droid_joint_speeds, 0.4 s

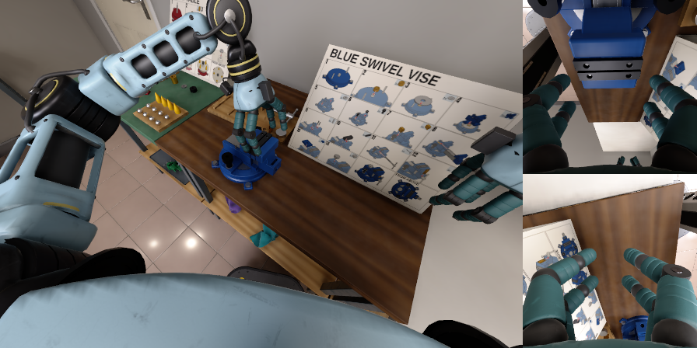R joints 131 82 -101 131 -65 108 89, 318 -292 180, 0 0 -100, -81 58 0, 29, tips 19 -23 131, 19 23 131, -19 22 131, -19 -22 131. L joints 90 36 -70 99 -71 97 40, 429 62 159, -15 -31 -94, 89 -47 1, 87, tips 18 52 131, 19 -51 131, -19 -51 131, -19 51 131. Torso joints 618. Base. Camera 123 12 456, 55 11 -83, 19 -98 0

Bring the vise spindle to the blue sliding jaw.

[0.00, 0.00, 0.00, 0.00, 0.00, 0.00, 0.00, 0.74, 0.000, 0.000, 0.000, 0.000, 0.000, 0.000, 0.000, 0.000, 0.000, 0.000, 0.000, 0.000, -0.09, 0.26, 0.09, -0.04, -0.16, 0.19, -1.43, 0.23, 0.000, 0.000, 0.000, 0.000, 0.000, 0.000, 0.000, 0.000, 0.000, 0.000, 0.000, 0.000, 0.000, 0.000, 0.000, 0.000]
